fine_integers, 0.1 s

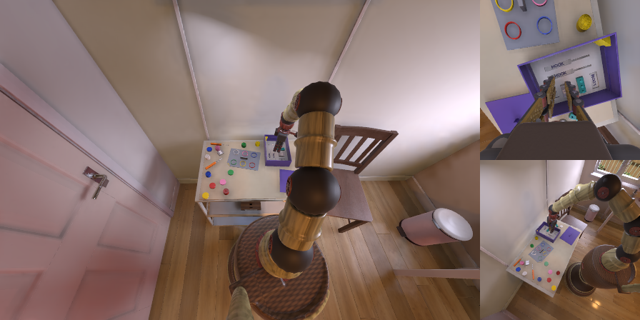R 565 -329 114, 5 0 -100, 77 -64 4, 22. Base. Camera 43 159 951, 52 -22 -83, -38 -92 0
56497,-32864,11406,28229,13268,771,2189,0,0,0

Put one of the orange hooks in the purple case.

57696,-27993,11626,29633,9780,594,2101,17,2,-1
